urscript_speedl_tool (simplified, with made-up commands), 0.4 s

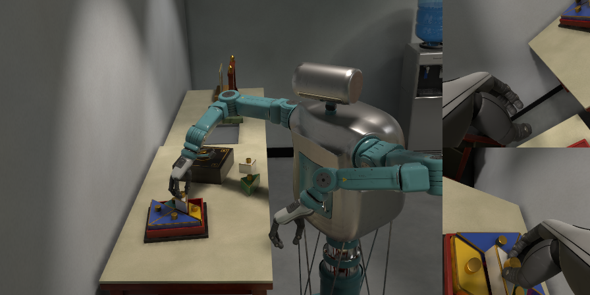R -203 897 1587, 0 100 -1, -72 -1 -69, 16, tips 16 31 124, 21 61 125, 4 63 126. L 141 806 1119, 0 100 0, 100 0 8, 28, tips 15 -25 124, 21 -68 125, 4 -68 125. Base. Camera 1032, -2 41 91, 100 6 0

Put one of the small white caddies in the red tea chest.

right: speedl(in_tool([0.000, -0.001, 0.096, 0.01, 0.00, -0.01]), a=5)
right: rq_move(252)
right: set_thumb([0.000, 0.000, 0.000])
right: set_index([0.000, 0.000, 0.000])
right: set_middle([0.000, 0.000, 0.000])
left: speedl(in_tool([0.000, 0.000, 0.000, 0.00, 0.00, 0.00]), a=5)
left: rq_move(182)
left: set_thumb([0.000, 0.000, 0.000])
left: set_index([0.000, 0.000, 0.000])
left: set_middle([0.000, 0.000, 0.000])
set_base([0.000, 0.000, 0.000])
